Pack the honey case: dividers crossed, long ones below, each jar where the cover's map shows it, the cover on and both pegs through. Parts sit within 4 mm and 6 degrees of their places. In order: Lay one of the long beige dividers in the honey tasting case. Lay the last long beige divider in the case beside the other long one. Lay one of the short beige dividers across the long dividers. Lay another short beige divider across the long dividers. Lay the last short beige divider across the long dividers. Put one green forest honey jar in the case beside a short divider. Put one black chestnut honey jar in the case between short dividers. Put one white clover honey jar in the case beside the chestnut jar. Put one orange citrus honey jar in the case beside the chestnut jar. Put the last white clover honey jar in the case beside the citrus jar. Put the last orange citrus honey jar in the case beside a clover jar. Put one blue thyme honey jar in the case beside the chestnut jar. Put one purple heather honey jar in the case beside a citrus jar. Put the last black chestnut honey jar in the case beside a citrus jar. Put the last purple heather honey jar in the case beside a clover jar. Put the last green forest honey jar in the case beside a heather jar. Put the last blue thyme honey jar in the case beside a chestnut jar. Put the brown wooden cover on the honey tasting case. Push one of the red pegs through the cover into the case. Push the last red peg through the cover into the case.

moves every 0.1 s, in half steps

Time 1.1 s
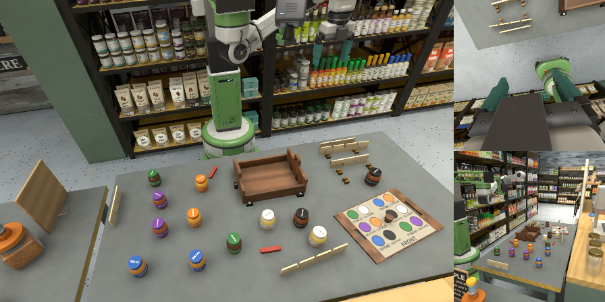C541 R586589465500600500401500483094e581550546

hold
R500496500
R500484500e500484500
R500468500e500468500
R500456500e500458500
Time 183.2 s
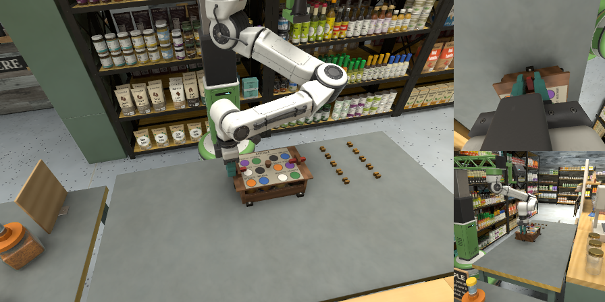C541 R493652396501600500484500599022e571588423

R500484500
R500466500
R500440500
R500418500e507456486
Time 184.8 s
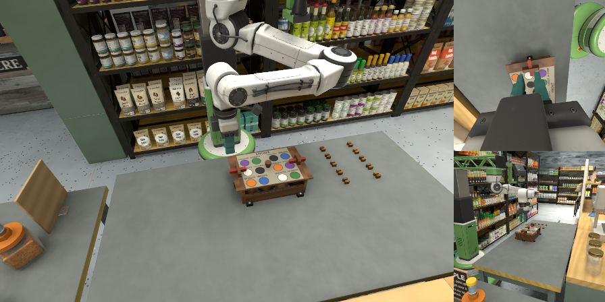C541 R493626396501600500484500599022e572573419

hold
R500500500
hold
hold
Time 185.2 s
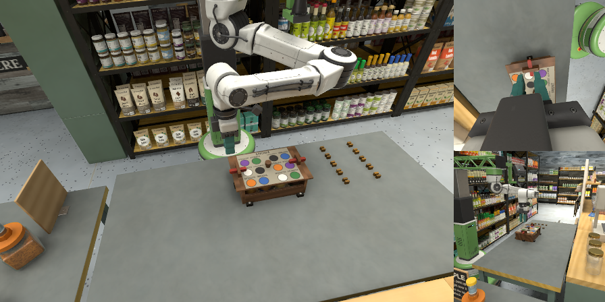C541 R494626396501600500484500599022e572573419

hold
hold
hold
hold
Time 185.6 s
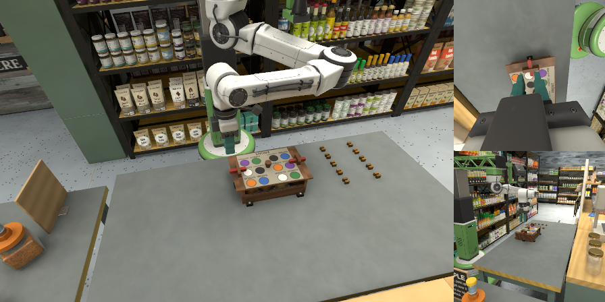C541 R494626396501600500484500599022e572573419

done
